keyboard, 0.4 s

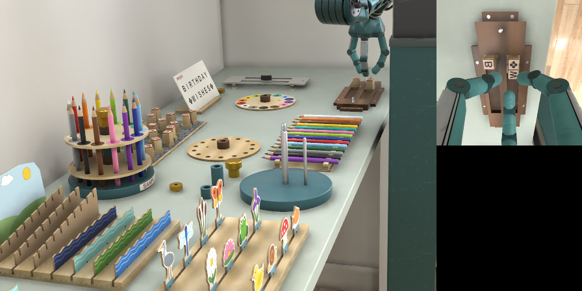R 380 445 1952, 1 100 2, 65 1 -76, 26, tips 0 -21 153, 19 11 153, -18 10 152. Base. Camera 515, -2 31 95, 100 6 0

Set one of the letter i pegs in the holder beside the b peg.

> a74 r3 s37 q13
